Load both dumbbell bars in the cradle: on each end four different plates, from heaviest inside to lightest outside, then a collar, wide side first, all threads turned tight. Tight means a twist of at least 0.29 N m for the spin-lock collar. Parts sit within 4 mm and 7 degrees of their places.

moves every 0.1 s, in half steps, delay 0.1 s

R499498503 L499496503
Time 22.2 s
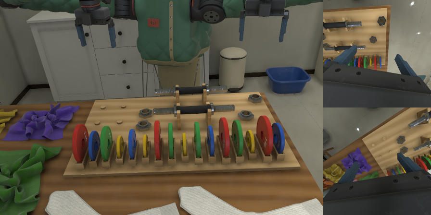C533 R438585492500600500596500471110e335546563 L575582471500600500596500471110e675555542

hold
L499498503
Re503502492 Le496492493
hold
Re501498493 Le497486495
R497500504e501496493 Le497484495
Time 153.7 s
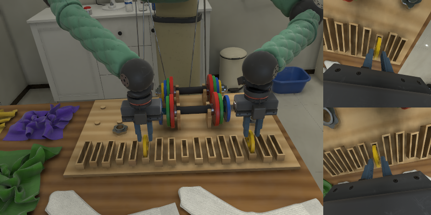C533 R479636417500600500600500499022e406540515 L559636416500600500600500498022e631576521

hold
hold
hold
hold
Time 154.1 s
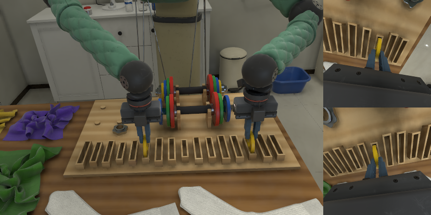C533 R479637417500600500600500499009e406540515 L559637416500600500600500498009e631577521

L499496503
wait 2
R500482504 L499478503
R500462504 L499460503
R497440504 L499440503
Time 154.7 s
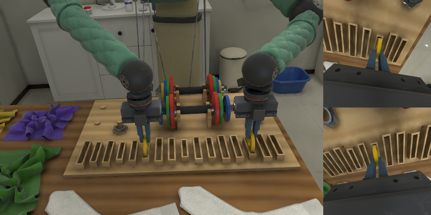C533 R479635417500600500600500499009e406540515 L559635416500600500600500498009e631577521

R497434504 L497434504e499480480
R499450503 L497450504
L501478502
hold
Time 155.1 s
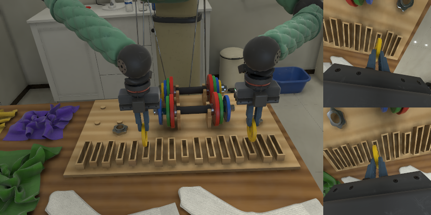C533 R479625418500600500600500499009e402534514 L559625416500600500600500498009e633572519

hold
hold
hold
hold
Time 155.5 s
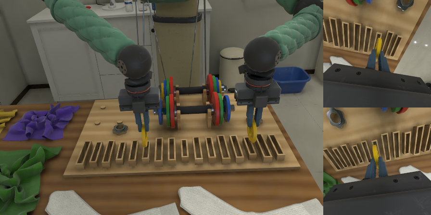C533 R479626417500600500600500499009e403534514 L559626416500600500600500498009e633573519

R498492505
hold
L499494503
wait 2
R498494519 L498494519
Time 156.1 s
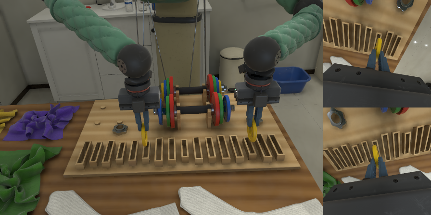C533 R479625417500600500600500499009e402534514 L559626416500600500600500498009e633572519

R499494537 L499494537
R497496564 L500496565
R499496586 L499496586
R498502600 L502502600
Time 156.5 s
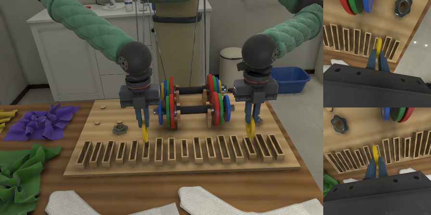C533 R479626426500600499600500499009e393534517 L559626425500600500600500498009e640572526

R499506604 L501506603
R499514602 L501512603
R499514590 L502514591
R500514570 L502514569
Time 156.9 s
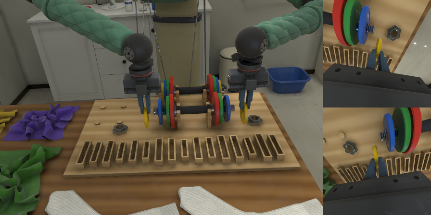C533 R479628447500600499600500499009e382535523 L559628446500600500600500498009e650571537

R501510549 L498510548
R510502524 L487502523
R521498510 L478498509
R529496503 L470496502
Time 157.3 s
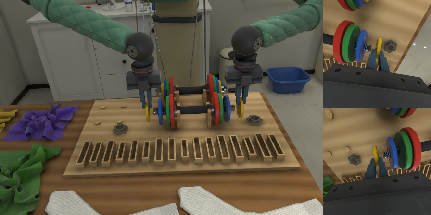C533 R480630455500600500600500499009e381536524 L558630454500600500600500498009e651572539

R526496502 L472494503
R515494503 L481494503
hold
L497494504
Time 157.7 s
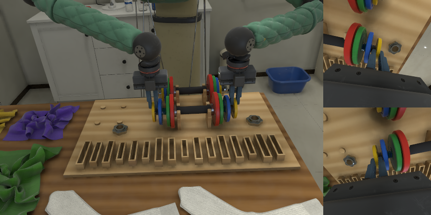C533 R485630455500600500600500499009e383537523 L554631454500600500600500498009e649574538

hold
R501496502
R505496502 L492496502
R513496503 L486496503
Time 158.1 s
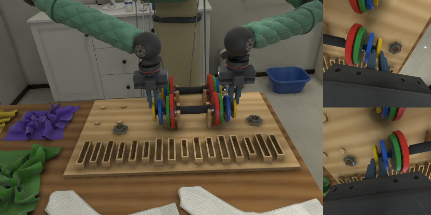C533 R485630455500600500600500499009e384537522 L554630454500600500600500498009e648574538

R515496503 L483496502
R515496503500500500510 L484496504500500500510
R508496503500500500506 L488496504500500500506
R504496503
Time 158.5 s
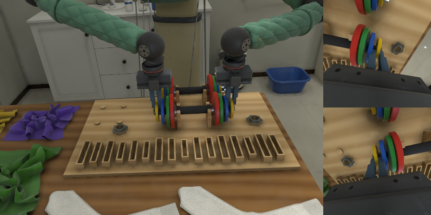C533 R488630455500600500600500499009e386537522 L551630454500600500600500498009e647575537

L496498502
hold
hold
L499496503
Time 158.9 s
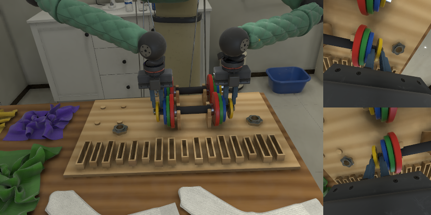C533 R488630455500600500600500499015e386537521 L550630454500600500600500498015e646576537

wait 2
R499480503 L499484503
R496464502500502500503 L499470503
R489454501 L502456504
R478458500500506500517 L508452503500498500514
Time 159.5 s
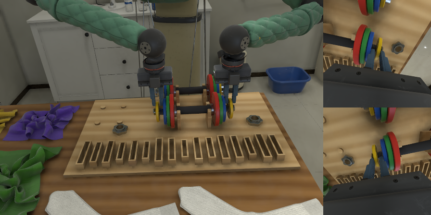C533 R488627455500600500600500498015e386535521 L550628454500600500600500498015e646575537

R453480497500512500500 L523468502500494500500
R432508495500520500518 L538488500500490500536
R410526492500526500500 L557510502500486500500
R401530490500528500515 L573522503500484500533
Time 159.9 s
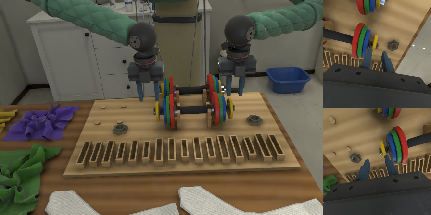C533 R478624454500600500599500487050e376534526 L556622454500600500600500503049e652570539

R401530490500528500500 L575528502500484500500
R405528490500526500507 L571530502499484498500
R429520494500520500500 L546530501499488498500
R451514496498514501500 L523526502
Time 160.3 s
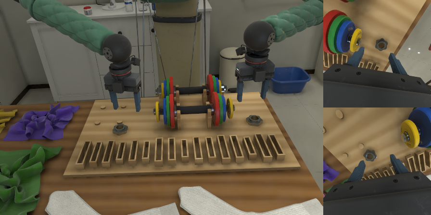C533 R458630452500600500595500469072e366536533 L571629454500600500599500515071e659566546

R477506498 L505514502
R491500500500502500500
hold
hold
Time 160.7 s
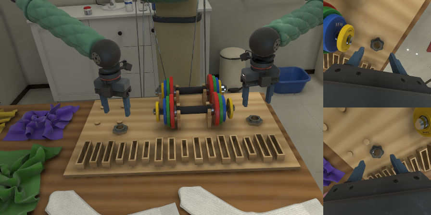C533 R453632451500600500593500464072e365536534 L573632454500600500599500516071e659566546

R497512504 L501512502
R497530504 L501530502
R497554504 L501552502
R499566503 L500564500e479528498
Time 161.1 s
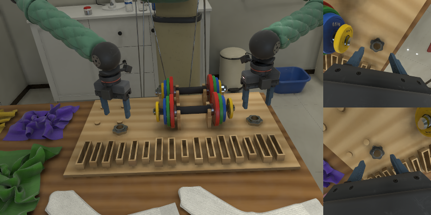C533 R453636451500600500593500464072e367539534 L573637454500600500599500516071e658569547

R499562503 L498560501
R499540503 L498540501498500501500
R497526504 L499526503
R499518503498500501468 L502518504500500500469
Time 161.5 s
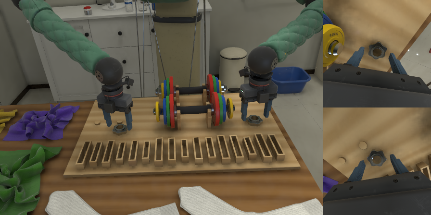C533 R453647451500600500593500464072e369544534 L573648454500600500599500516071e656572547

R499510503 L499510503
R499504503
hold
hold
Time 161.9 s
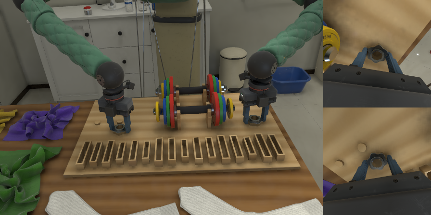C533 R453650451500600500593500464055e370546534 L573651454500600500599500516055e655573548

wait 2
R500490500 L498490501
R499482503 L499480503
R499472503 L499472503
R499470503 L499470503
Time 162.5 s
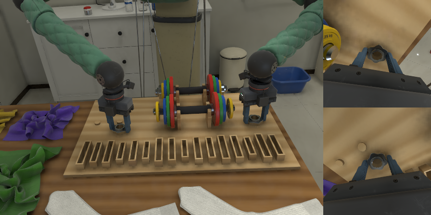C533 R453649451500600500593500464055e370545534 L573649454500600500599500516055e656572548

R499476503 L499476503
hold
hold
hold
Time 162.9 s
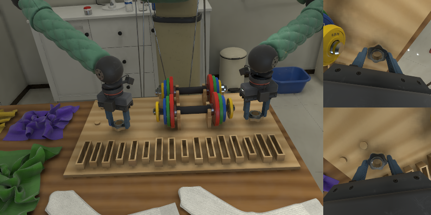C533 R453646451500600500593500464055e368543534 L573646454500600500599500516055e657571547

hold
hold
R499496503
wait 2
R501488502501502493500 L499492503501498506500
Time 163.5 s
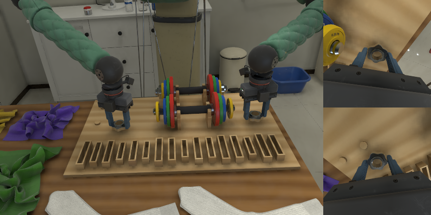C533 R453646451500600500593500464055e369543534 L573646454500600500599500516055e657571547

R503476501504504487500 L497486504502496512500
R504460503507508478500 L493480504507494521500
R505448506509510470500 L489476505508492529500
R505442506509510466500 L488472506510490533500
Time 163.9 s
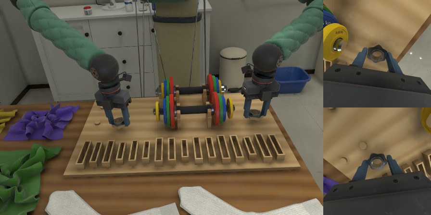C533 R454642451509600502592493461055e366543536 L572644454491600503598508519055e658570549

R506436504510512463500 L487470505509490536500
R509436504510512463500 L484470504509490536500
R509438504511510465500 L484470504511490535500
R512440505513510464500 L482470505512490537500
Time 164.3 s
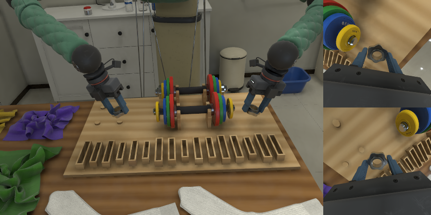C533 R456628452537593508583472452055e357546544 L569638455463593509590533528055e660571554

R516444505512512462500 L482472505512490537500
R524456508510512463500 L480474506509490536500
R530464509510512463500 L480476506509488536500
R541478515510512463500 L481480503509488536500
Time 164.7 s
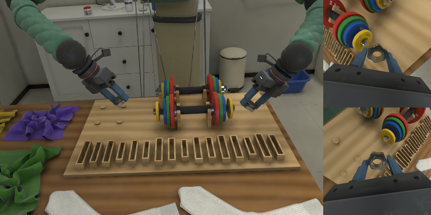C533 R460618453560579512569456443055e355553550 L565633455440579512576552538055e659575560

R548488514511512465500 L483484502511490535500
R555496515512512462500 L485486501512490537500
R554502513512512462500 L484492504510490537500
R547512512510512463500 L486496503509490536500
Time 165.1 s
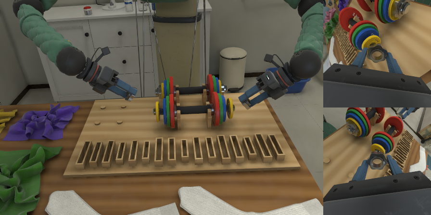C533 R471616455580559511550445433055e359565555 L562630455421560513557566548055e655584565

R539518509509510464500 L486498503511490535500
R529528508510512463500 L486502503512490537500
R521536505512512462500 L488506502510488537500
R513540503511512465500 L489506501509488536500
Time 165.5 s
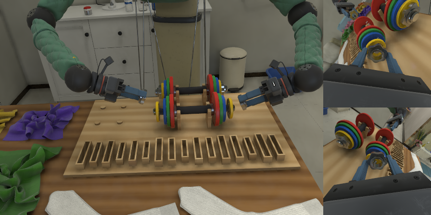C533 R478622456593536508529440425055e367581562 L559631455407536510535574557055e646595571

R512542501511512465500 L489510501511490535500
R509544500509512466500 L491510500511490535500
R509540500509510466500 L491510500509492531500
R505532502507508474500 L494506501507492526500
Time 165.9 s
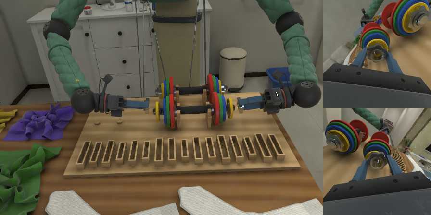C533 R481631456599511502508441419055e379595568 L558634455401511505511575565055e636604575

R503520501504506482500 L496502502511494517500
R501506502503504492500 L497498504545496508500
L498496501580500502500
L499496503598500499500
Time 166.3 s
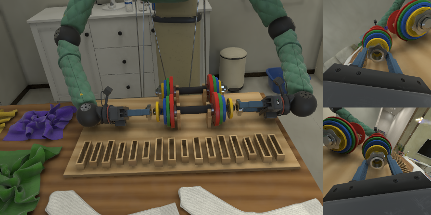C533 R481635456600500498498444417055e383599571 L557635455400500502501559581055e635605575

R498496501 L501496502603500499500e538462469
L499496503605500498500
L500496500603500499500
L499496503603500499500
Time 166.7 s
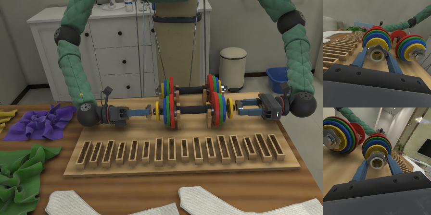C533 R481635455600500498498444417055e383599571 L557635454400500502502497600055e642599571

L500496504603500499500
L499494503603500499500
L499496503603500499500e525460460
L499496503600500498500
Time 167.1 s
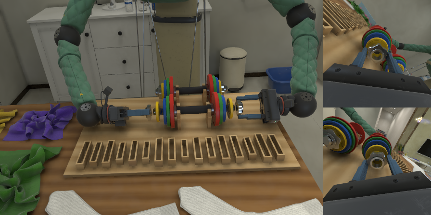C533 R481635455600500498499444417055e383599571 L557635454400500502502429571055e649591567

L501496502596500498500
L499496503563500499500
hold
hold
